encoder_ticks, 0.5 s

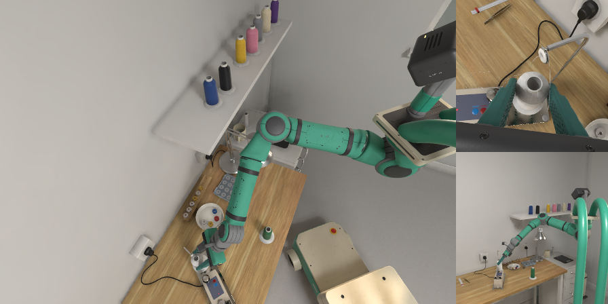R joints -55 104 -121 93 62 -43 -101, 46 776 153, 1 59 -81, 100 -2 0, 52. Camera -188 646 1187, 56 -13 -82, -32 -94 -7
1420,3231,667,3105,2757,1561,896,52

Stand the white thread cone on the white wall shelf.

1442,3271,716,3123,2820,1533,845,42
